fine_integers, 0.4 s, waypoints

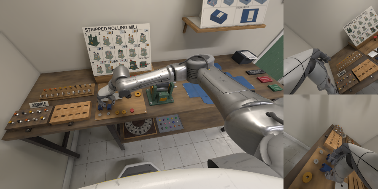R 527 132 40, 0 0 -100, 6 100 0, 30, tips 15 28 134, 25 74 135, 7 74 135, -11 44 71. L 435 517 445, 0 0 -100, -100 0 0, 104, tips 9 10 133, 25 -112 135, 6 -113 135, -11 -113 131. Base. Head -9 51. Camera 129 -9 602, 61 -10 -78, -16 -99 0
52700,13192,4042,-874,-31395,5,3001,1480,2769,13418,2521,7352,13510,667,7428,13541,-1069,4367,7134,43475,51717,44512,22200,-22192,1,10370,877,990,13310,2491,-11247,13484,647,-11255,13532,-1139,-11330,13127,0,0,0,-1576,8966

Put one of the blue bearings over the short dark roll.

52745,13200,2342,-883,-31398,8,2019,1586,3709,13320,2520,7037,13510,666,6981,13442,-1069,4364,7068,43481,51704,44518,22196,-22188,1,10370,877,990,13309,2491,-11247,13484,647,-11255,13531,-1140,-11330,13127,-16,-9,1,-1573,8964
